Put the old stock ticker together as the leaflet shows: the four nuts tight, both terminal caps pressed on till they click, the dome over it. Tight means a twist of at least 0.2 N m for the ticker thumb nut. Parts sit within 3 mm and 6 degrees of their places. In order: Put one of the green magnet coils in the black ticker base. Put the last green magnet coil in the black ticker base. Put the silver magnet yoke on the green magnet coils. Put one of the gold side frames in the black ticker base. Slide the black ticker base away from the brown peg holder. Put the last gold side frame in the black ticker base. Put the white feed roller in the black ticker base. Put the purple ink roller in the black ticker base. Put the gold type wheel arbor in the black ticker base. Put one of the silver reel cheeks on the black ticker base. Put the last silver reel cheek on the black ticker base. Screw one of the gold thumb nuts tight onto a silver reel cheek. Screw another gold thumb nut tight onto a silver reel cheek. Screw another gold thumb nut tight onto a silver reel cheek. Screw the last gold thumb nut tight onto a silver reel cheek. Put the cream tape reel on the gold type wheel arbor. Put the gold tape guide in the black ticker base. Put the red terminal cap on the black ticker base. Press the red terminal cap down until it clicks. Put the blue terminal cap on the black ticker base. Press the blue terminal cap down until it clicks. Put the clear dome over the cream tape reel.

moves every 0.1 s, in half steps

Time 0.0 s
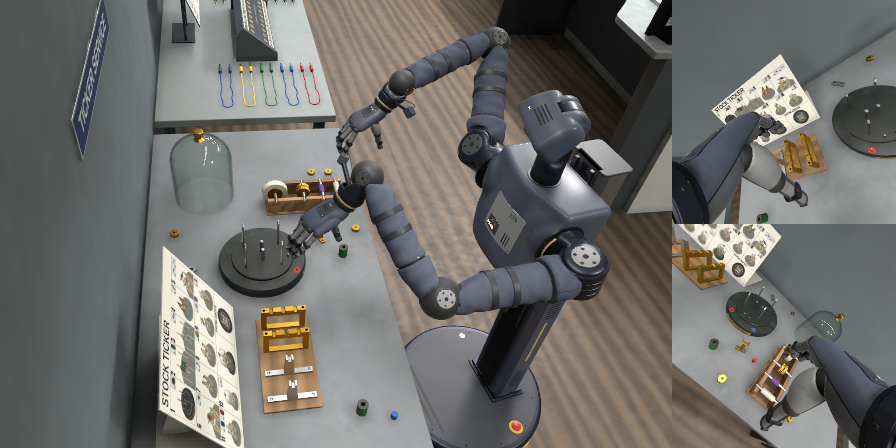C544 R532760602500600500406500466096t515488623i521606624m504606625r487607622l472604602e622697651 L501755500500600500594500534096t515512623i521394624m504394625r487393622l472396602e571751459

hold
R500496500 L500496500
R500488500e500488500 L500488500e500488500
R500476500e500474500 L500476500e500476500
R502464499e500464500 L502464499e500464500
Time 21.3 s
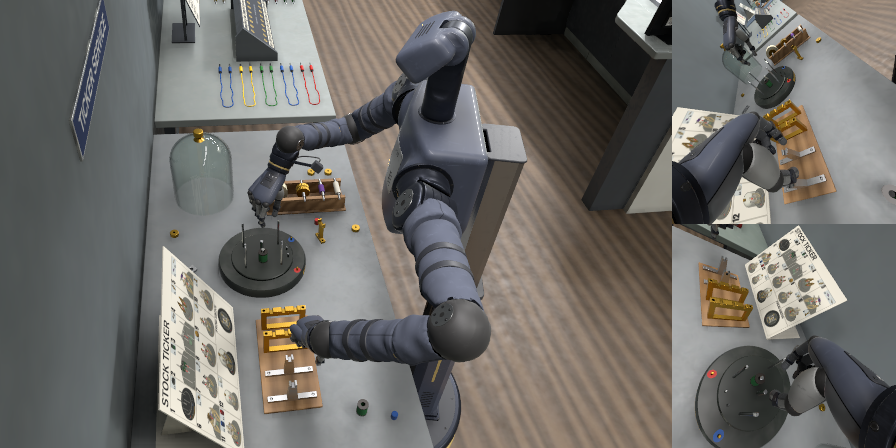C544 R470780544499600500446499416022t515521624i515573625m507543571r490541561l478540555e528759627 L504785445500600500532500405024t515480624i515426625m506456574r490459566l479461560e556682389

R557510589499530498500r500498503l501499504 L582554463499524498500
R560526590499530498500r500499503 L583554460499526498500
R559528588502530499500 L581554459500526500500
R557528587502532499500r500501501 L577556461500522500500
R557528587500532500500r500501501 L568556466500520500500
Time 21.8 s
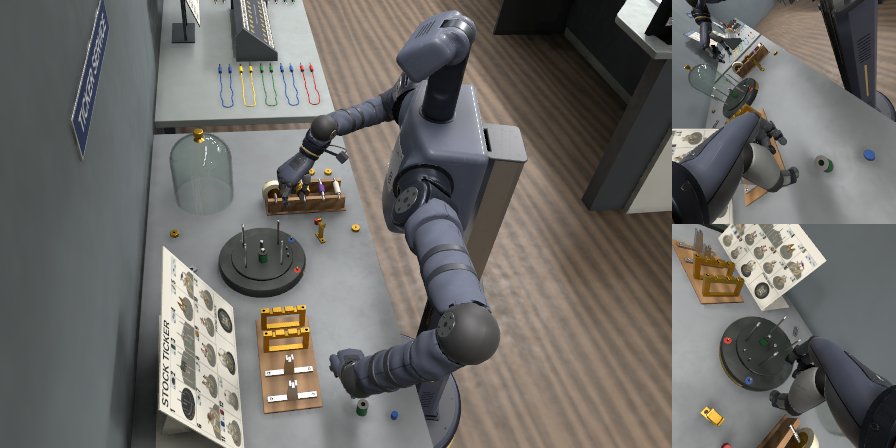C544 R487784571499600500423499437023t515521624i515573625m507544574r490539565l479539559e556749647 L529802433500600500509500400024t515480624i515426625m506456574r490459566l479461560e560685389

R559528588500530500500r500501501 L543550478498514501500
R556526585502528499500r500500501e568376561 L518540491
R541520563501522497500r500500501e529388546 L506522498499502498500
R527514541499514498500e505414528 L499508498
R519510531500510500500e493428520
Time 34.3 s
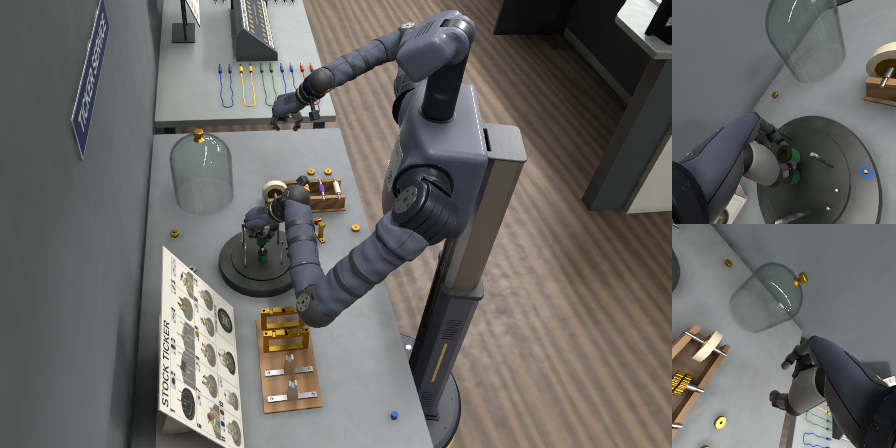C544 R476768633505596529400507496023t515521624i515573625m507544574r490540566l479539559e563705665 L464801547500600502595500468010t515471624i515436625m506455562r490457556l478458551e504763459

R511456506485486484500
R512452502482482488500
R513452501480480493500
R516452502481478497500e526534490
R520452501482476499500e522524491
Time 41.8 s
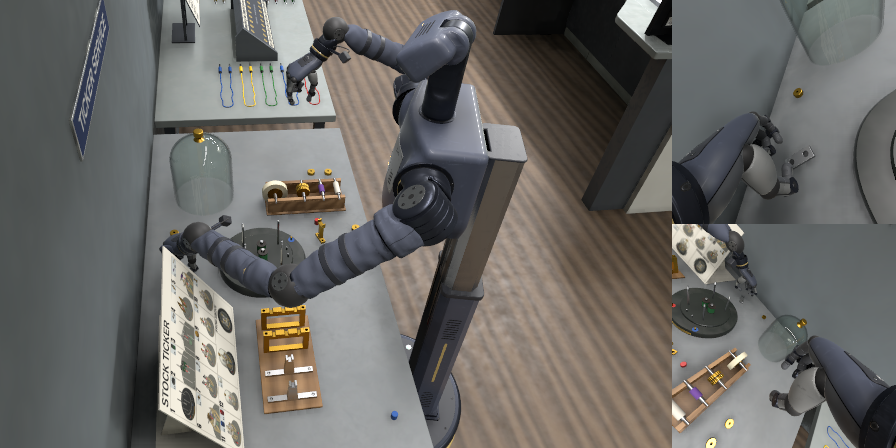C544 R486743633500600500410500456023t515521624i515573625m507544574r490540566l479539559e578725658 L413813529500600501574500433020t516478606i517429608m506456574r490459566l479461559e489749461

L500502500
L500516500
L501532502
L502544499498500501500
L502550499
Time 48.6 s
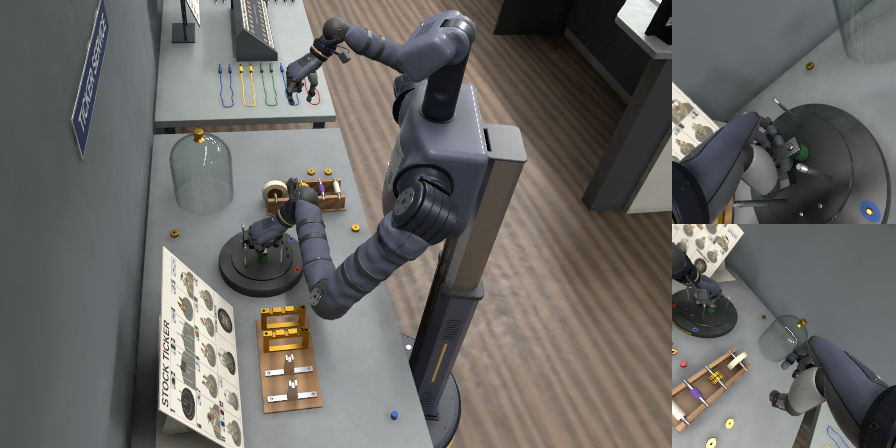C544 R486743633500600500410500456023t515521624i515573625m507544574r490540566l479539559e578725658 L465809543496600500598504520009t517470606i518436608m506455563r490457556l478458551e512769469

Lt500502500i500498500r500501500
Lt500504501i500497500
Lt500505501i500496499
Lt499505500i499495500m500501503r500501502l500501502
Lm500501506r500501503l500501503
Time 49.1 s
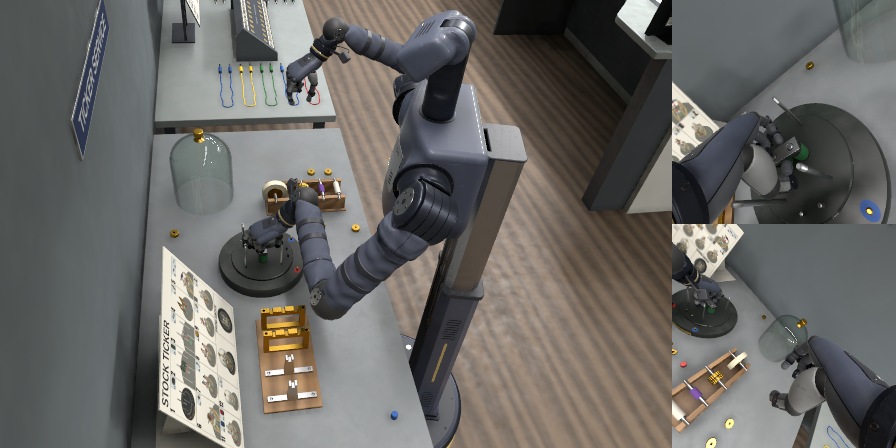C544 R486743633500600500410500456023t515521624i515573625m507544574r490540566l479539559e578725658 L465809543496600500598503520017t517475607i518432608m506456563r490458556l478458551e512769469

Lr500501507l501502506
Lm500500506r500501506l501501503
Lm500500506
L500490500t501500500r500500502l501501503
L498474501m500500503r500500502
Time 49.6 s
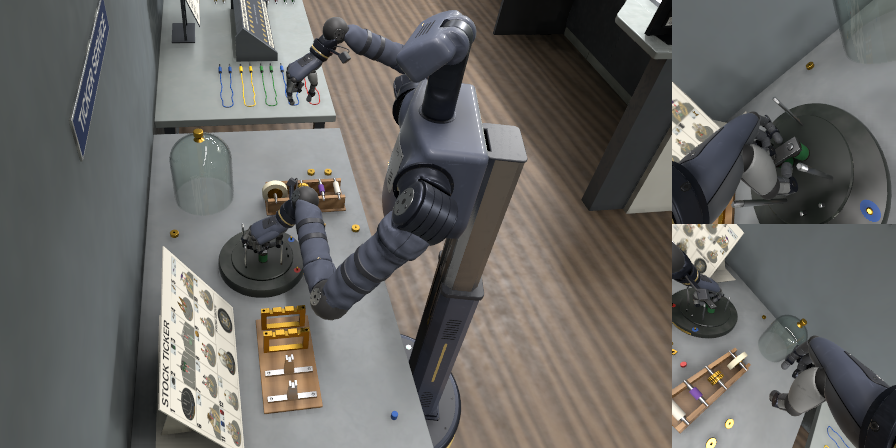C544 R486743633500600500410500456023t515521624i515573625m507544574r490540566l479539559e578725658 L465809543496600500598504520018t516477606i517430608m506457573r490460564l479460556e511769469

L498466501r500500502
L500468500l500500502
L500476500r500500501
hold
hold
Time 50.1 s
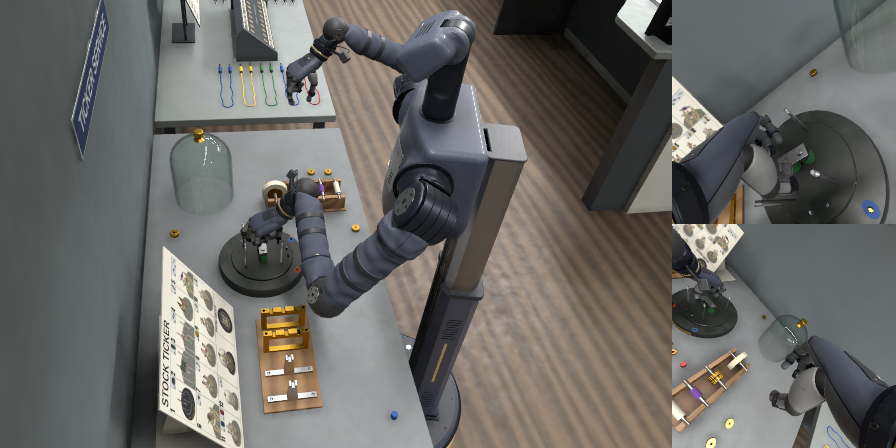C544 R486743633500600500410500456023t515521624i515573625m507544574r490540566l479539559e578725658 L465802543496600500598504520019t517477606i517430608m506457574r490460566l479461560e510768470

hold
Lt500501501i500498502m500500501
Lt501506509i500491511m499499513
Lt501519517i501477517m499486535
Lt501528516i505471513m500456547
Lt498528507i506480505m501446535
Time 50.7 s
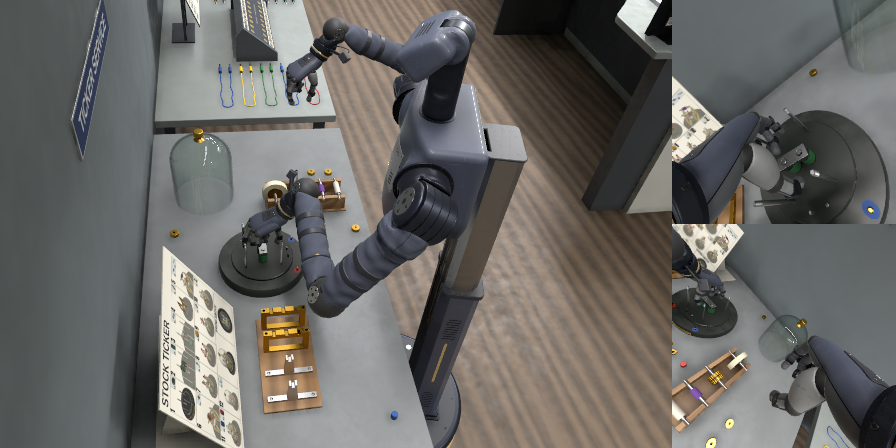C544 R486743633500600500410500456023t515521624i515573625m507544574r490540566l479539559e578725658 L465802543496600500598504520070t518501625i520401626m505430620r490460566l479461560e510768470

Lt497516500i505490499m501455515
Lt497507498i503496499m501475501
hold
Lt499499500i501500500m500499499
L500490500t500491501i500513501m500511500
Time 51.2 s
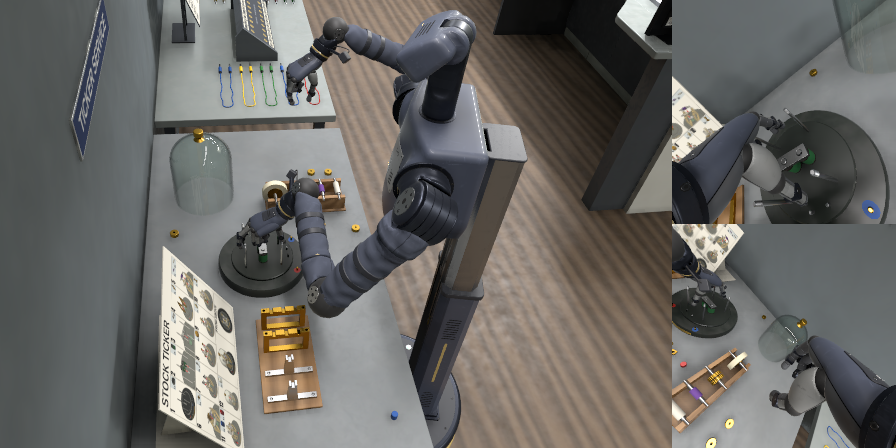C544 R486743633500600500410500456023t515521624i515573625m507544574r490540566l479539559e578725658 L465802543496600500598504520096t515510623i524396625m506396625r490460566l479461560e510768470

L500474500t500484501i500514501m500513500
L500448500t500486500i500512500m500513500e481488506
L501426497t500489500i500511500m500512500e473482509
L503420490500506500500t500487500i500512500m500512500e474482500
L507428480499516498500t500485500i500512500m500512500e477484479
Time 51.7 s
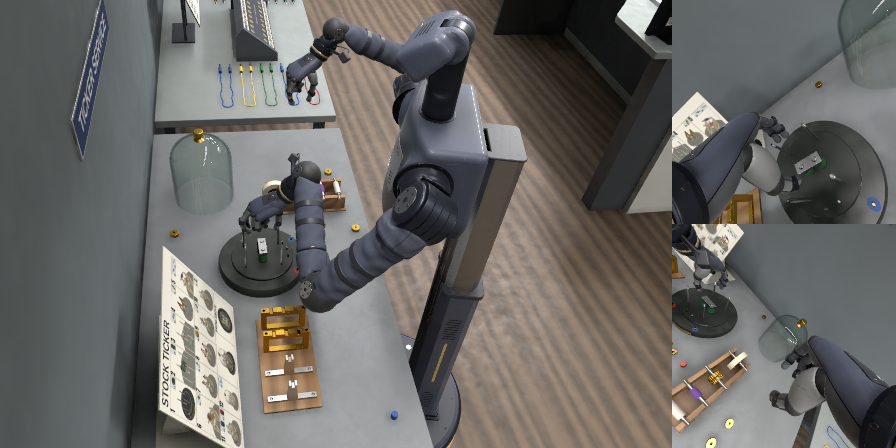C544 R486743633500600500410500456023t515521624i515573625m507544574r490540566l479539559e578725658 L466785542496600501599504516055t515488624i524418626m506418625r490460566l479461560e505765470

L510454466499526498500t500488500i500512500m500512500
L511486459499532498500t500490500i500512500m500512500
L514506455499536498500t500501500i500502500m500501500
L515510457500536500500t500495499i500503499m500502499r500500498l500500498
L515512457500536500500t500497500i500502500m500503500r499500500l501500500
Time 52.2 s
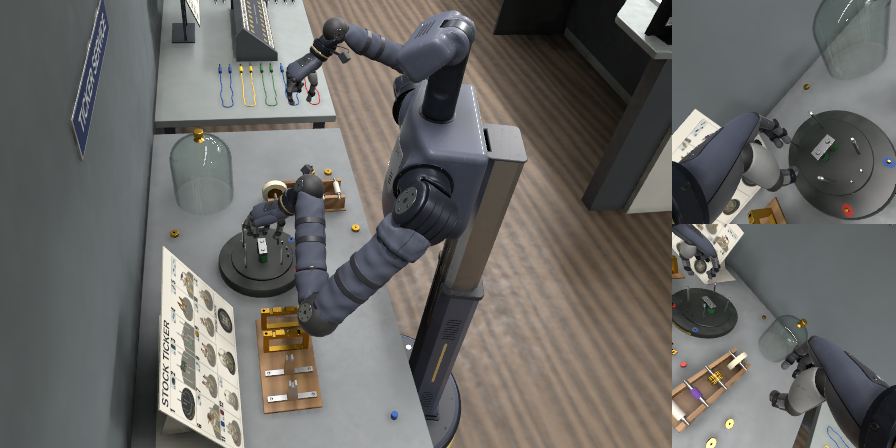C544 R486743633500600500410500456023t515521624i515573625m507544574r490540566l479539559e578725658 L469783530497600501599503485034t515478624i524429625m506428625r490460565l479461559e505763453

L515512457499536498500l500500501
L515510457499534498500t500499500i500501500m500500501r500500501l500500501
L515510457500534500500t500494499i500504499m500502499r500500499l500500499e515468419
L515510457500536500500t500498500i500502500m500501500r501500500l500500499
L515510457499536498500t500495499i499503500m500504499r500500498l500500498
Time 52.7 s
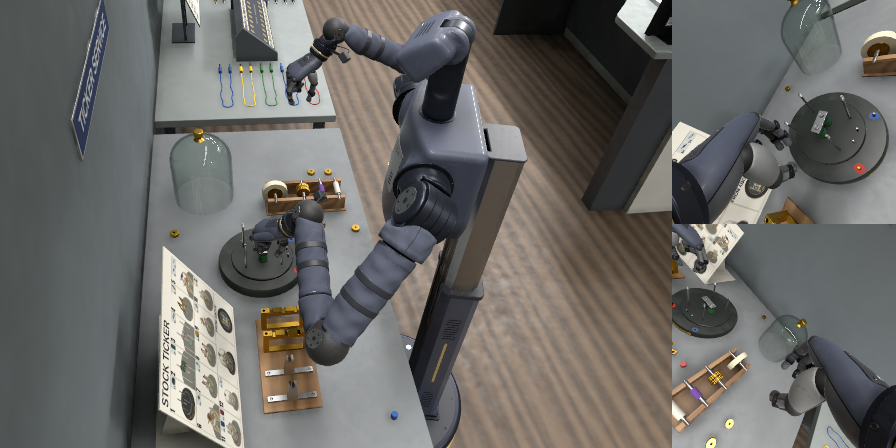C544 R486743633500600500410500456023t515521624i515573625m507544574r490540566l479539559e578725658 L473786519498600501588502452025t515473624i524433625m506432625r490460566l478461559e509756430

L515510457499534498500t500502501i500498501m500500501r500500501l500500501
L513510458500534500500i500498500
L514510455500536500500
L514510455499536498500t500501500
L515510457499534498500
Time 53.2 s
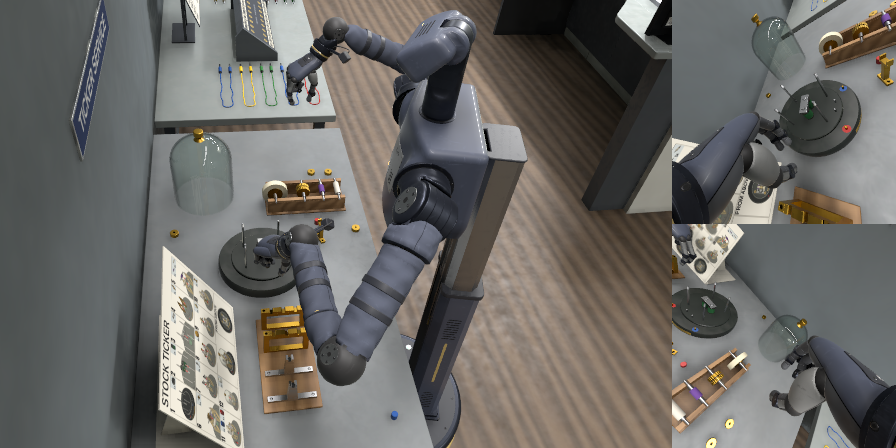C544 R486743633500600500410500456023t515521624i515573625m507544574r490540566l479539559e578725658 L477788507499600500567501426027t515474625i524432625m506432626r490460566l478461560e516744412

L515512457499534498500
L515512457501536497500
L513510458501536497500
L513510458499534498500
L513510456500534500500
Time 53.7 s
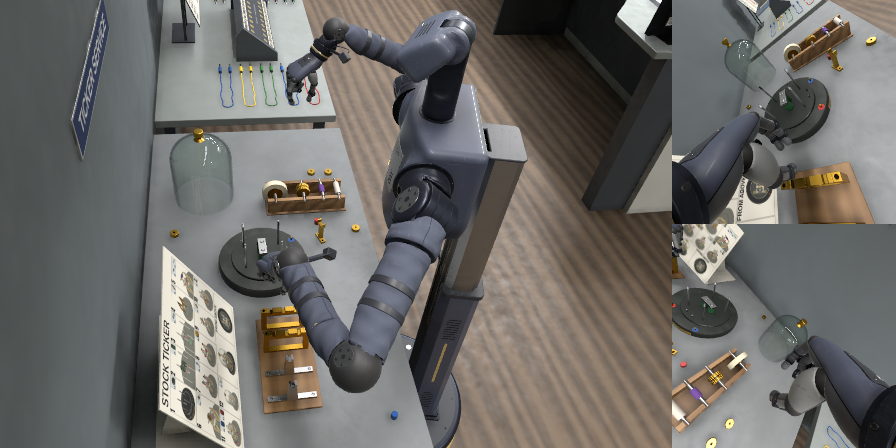C544 R486743633500600500410500456023t515521624i515573625m507544574r490540566l479539559e578725658 L481791495500600500539500408028t515474624i524432625m506432626r490460566l478461560e521731401

L515512457500534500500
L514514460499534498500
L510522470499526498500
L505532485500514500500
L502528495
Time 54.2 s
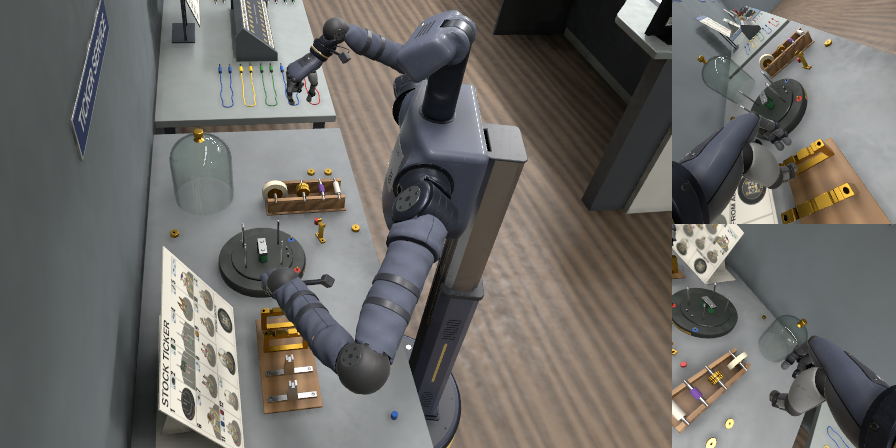C544 R486743633500600500410500456023t515521624i515573625m507544574r490540566l479539559e578725658 L484797487500600500518500402028t515474624i524432625m506432626r490460566l478461560e524725398

L502514499
hold
hold
L500502500
L500518500
L499536503
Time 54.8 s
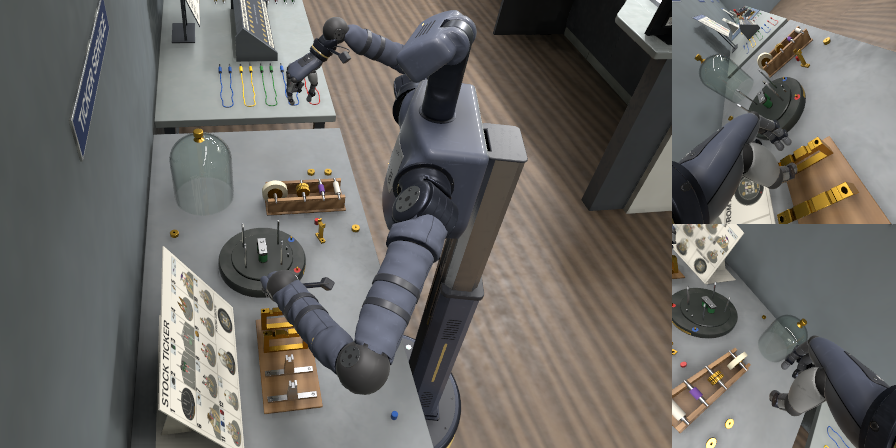C544 R486743633500600500410500456023t515521624i515573625m507544574r490540566l479539559e578725658 L484800487500600500518500402028t515474624i524432625m506432626r490460566l478461560e524727398

L499538503
L500528500
L500514500
hold
hold
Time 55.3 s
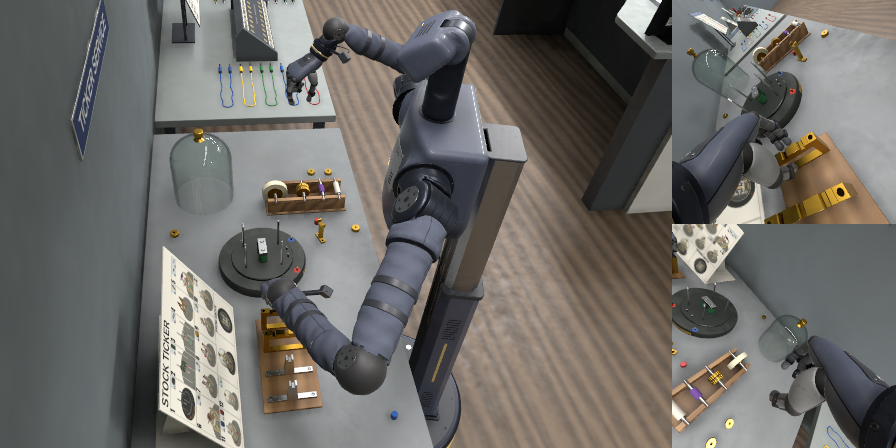C544 R486743633500600500410500456023t515521624i515573625m507544574r490540566l479539559e578725658 L484806488500600500518500402028t515474624i524432625m506432626r490460566l478461560e523730400

Lt500495500i500504500m500505500
Lm500506500
Lt500495500i500505500m500506500
Lt500495500i500505500m500506499
Lt500496500i500505500m500506500
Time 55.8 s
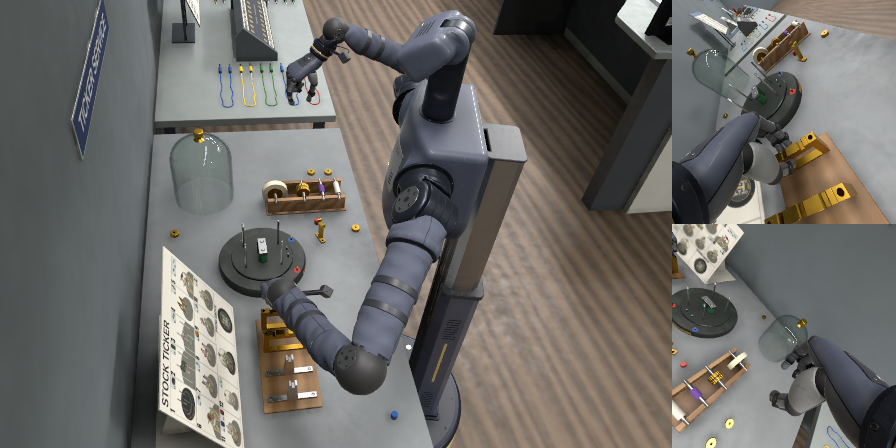C544 R486743633500600500410500456023t515521624i515573625m507544574r490540566l479539559e578725658 L484806488500600500518500402014t515468625i524438625m506440625r490460566l478461560e523730400

Lt500496500i500505500m500506500
Lt500500499i500505500m500500499
Li500505500m500499499
L501502497t500494498i500502499m500504498
Lt501484496i499505497m500509497r500500498l501500498
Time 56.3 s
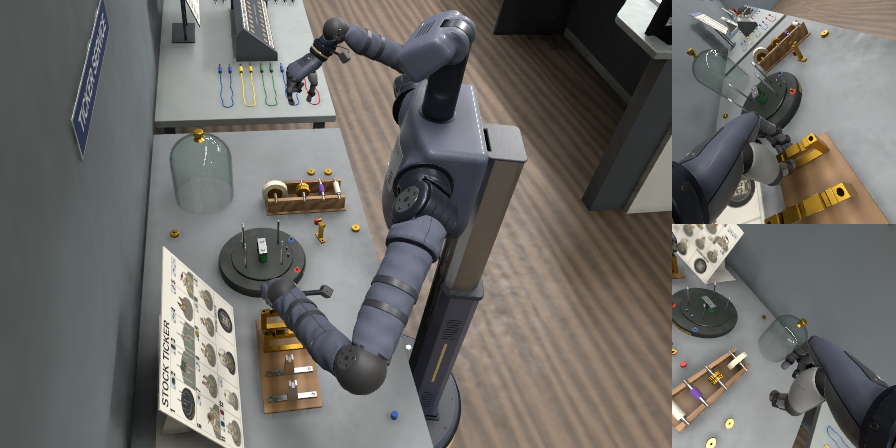C544 R486743633500600500410500456023t515521624i515573625m507544574r490540566l479539559e578725658 L484806487500600500518500402011t515468624i524442626m506442625r490460566l478461560e523730400

Lt502477493i498508496m499512496r500500497
L500500500t503476491i498510496m499512495r500500497l501499497
Li498511496m499513494r500500497
Lr500500497l501500497
Lr500500497l500500498
Lt502478492r500500497l500500498
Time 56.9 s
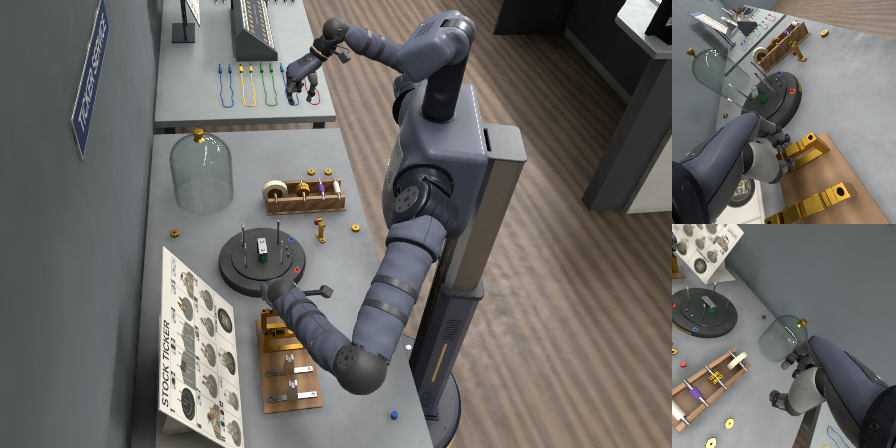C544 R486743633500600500410500456023t515521624i515573625m507544574r490540566l479539559e578725658 L484806488500600500518500402008t515465624i524442625m507442626r490460561l479460555e523730400

L500490500r500500497l500500498
L500478500
L501460502r500499498l500499498
L499448507
L489440532
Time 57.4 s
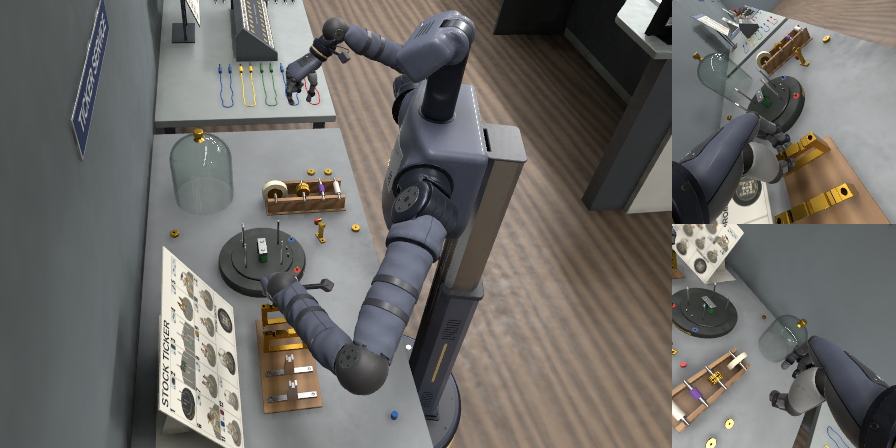C544 R486743633500600500410500456023t515521624i515573625m507544574r490540566l479539559e578725658 L484799488500600500518500402008t515466624i524442625m507442626r490460558l478459552e523727399

L478442558t503477491r500499499l500499499e454508525
L472446576
L470450581
L469452584500498500500m498513493r499499499
L470452581
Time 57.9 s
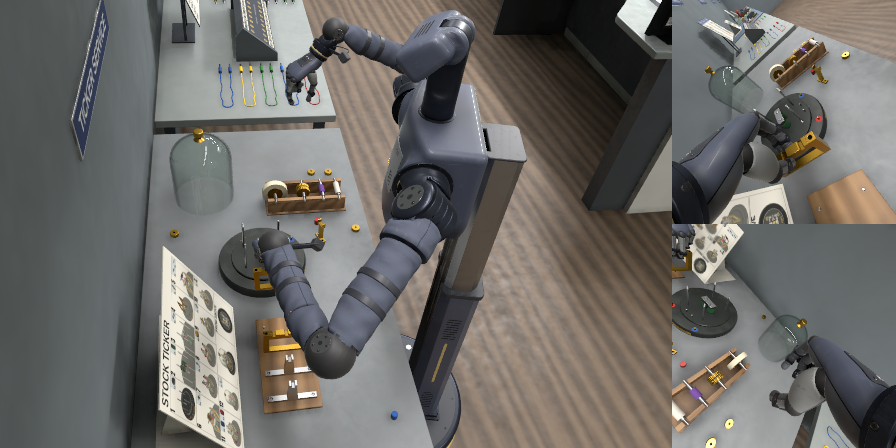C544 R486743633500600500410500456023t515521624i515573625m507544574r490540566l479539559e578725658 L476785507500600500518500402008t516466624i524442625m507442626r490458557l478458551e508732410

L473452582
L470452581501498502500
L471452578
L474458571500498500500
L482480552
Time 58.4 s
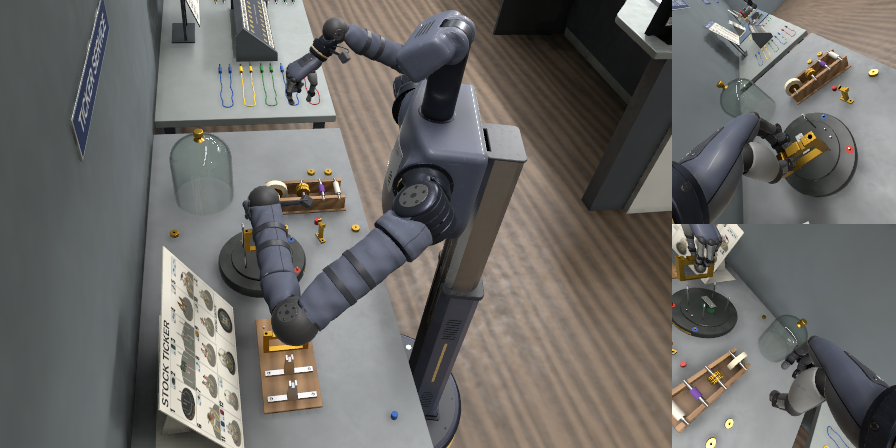C544 R486743633500600500410500456023t515521624i515573625m507544574r490540566l479539559e578725658 L469773529500600500520500402008t516466624i524442625m506443625r490458556l478458551e492734429

L490500530
L498504512
L501500502
hold
hold
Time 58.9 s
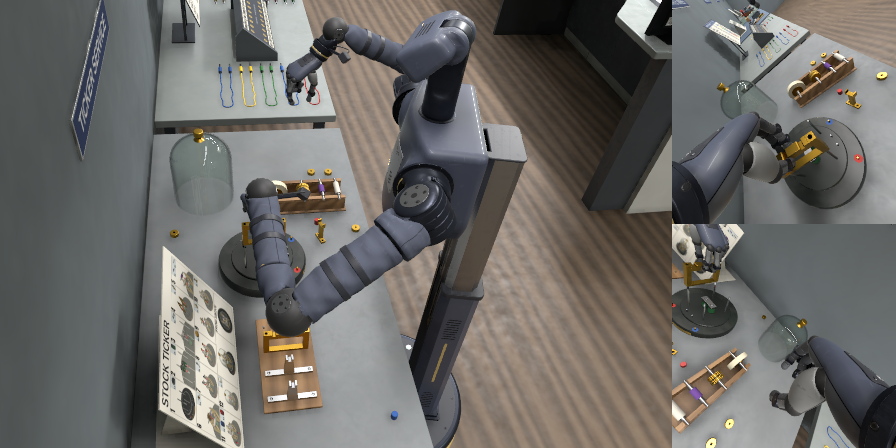C544 R486743633500600500410500456023t515521624i515573625m507544574r490540566l479539559e578725658 L467774533500600500520500402008t516466624i524442625m506443625r490458556l478458551e490735433

hold
L501500502498504501500
L501502502496508500500
L500504500496506500500
L500506500498502501500
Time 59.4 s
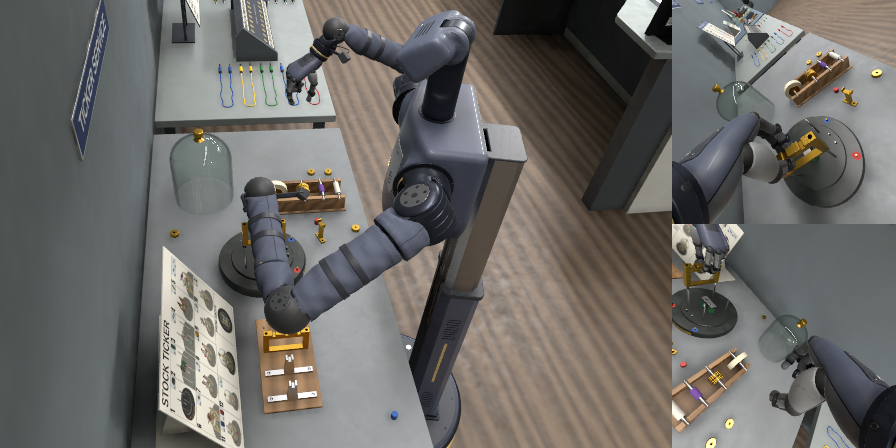C544 R486743633500600500410500456023t515521624i515573625m507544574r490540566l479539559e578725658 L467775533500600497516497401008t516466624i524442625m506443625r490458556l478458551e489735434

L501508502t502478491m500513493r500499499
L501508502
L502506499
hold
hold
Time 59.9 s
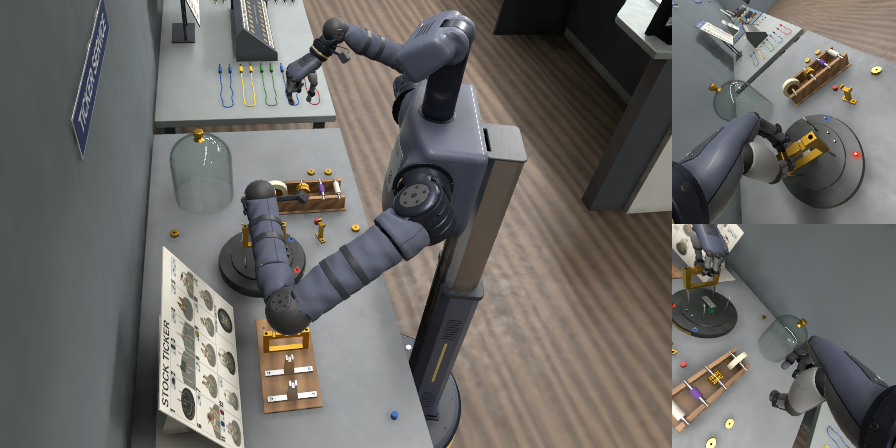C544 R486743633500600500410500456023t515521624i515573625m507544574r490540566l479539559e578725658 L467777534500600497516497401008t516466624i524442625m507443625r490457556l478458551e489736434

hold
L500510500
L500524500e502504499
L502534499
L500550496
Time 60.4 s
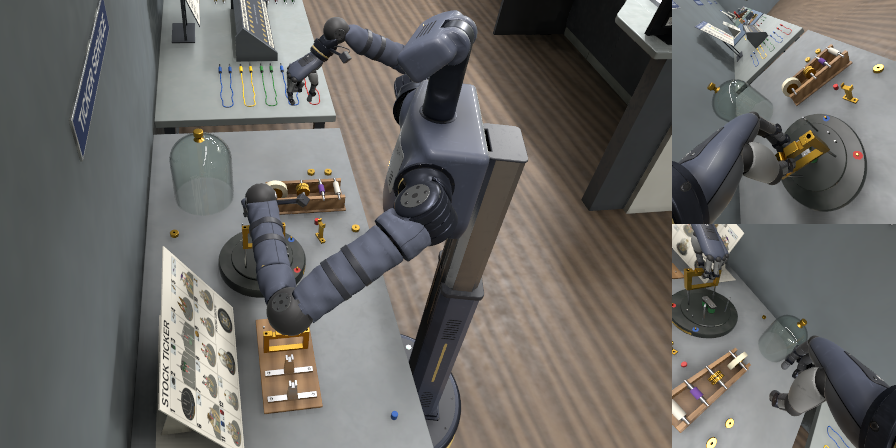C544 R486742633499600500410499456023t515521624i515573625m507544574r490540566l479539559e578725658 L467781534499600498516498401007t515466624i524444624m507444624r490457556l478458551e490737434

L500560496i498509497m498511495
L498550501t501487496m499505499
L502556495t501487495
L500542500
L501526502t501486494i499506498m500505498
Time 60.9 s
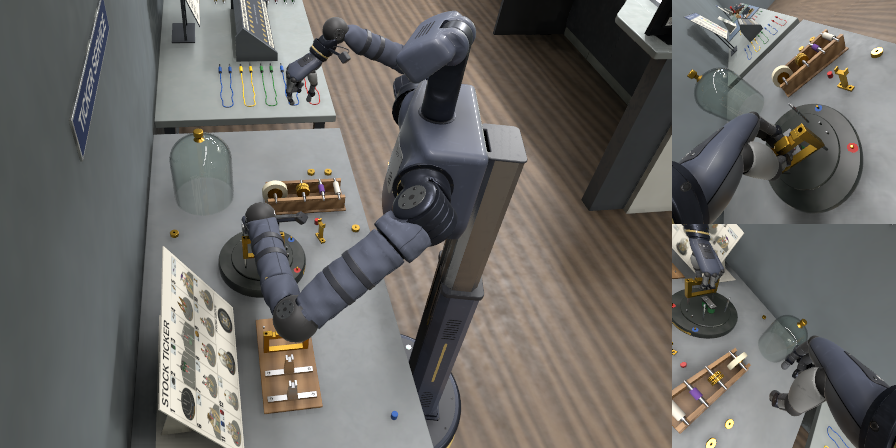C544 R486743633500600500410500456023t515521624i515573625m507544574r490540566l479539559e578725658 L467795533500600497516497401000t516456622i523448623m506451622r490457555l478458551e493742435

L501510502
Lt501485494
L500496504500502500500i498506498
hold
Lt501484493i498507497m499505498
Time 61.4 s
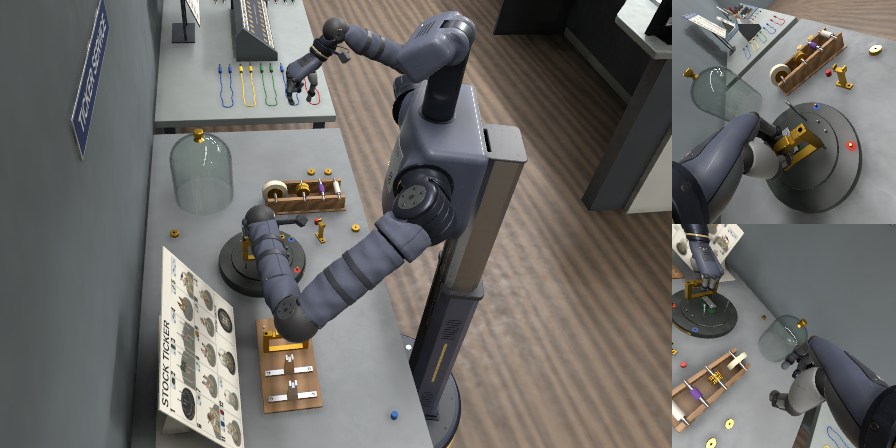C544 R486743633500600500410500456023t515521624i515573625m507544574r490540566l479539559e578725658 L468796533500600497516497401000t516456622i523448624m506452622r490457555l478458551e493743435

L501500502
hold
hold
hold
hold
L499478503t501490496i499505498m500503498
